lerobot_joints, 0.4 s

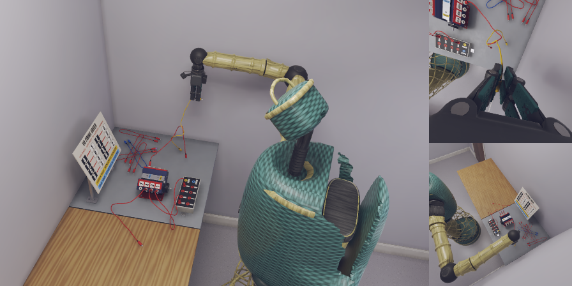R joints 136 80 49 98 98 92 4, 644 -637 425, 2 1 -100, 22 -98 -1, 9. Torso joints 810. Base. Camera 56 934 1534, 21 -73 -65, -94 -34 8
{"j1.pos": 135.8, "j2.pos": 79.8, "j3.pos": 49.3, "j4.pos": 98.4, "j5.pos": 98.0, "j6.pos": 92.4, "j7.pos": 3.6, "grip.pos": 8, "t1.pos": 809.9, "forward.pos": 0.0, "left.pos": 0.0, "turn_left.pos": 0.0}

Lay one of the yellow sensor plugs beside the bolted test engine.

{"j1.pos": 139.7, "j2.pos": 78.5, "j3.pos": 54.0, "j4.pos": 96.7, "j5.pos": 100.2, "j6.pos": 101.5, "j7.pos": 4.4, "grip.pos": 0, "t1.pos": 810.1, "forward.pos": -0.1, "left.pos": 0.0, "turn_left.pos": 0.0}
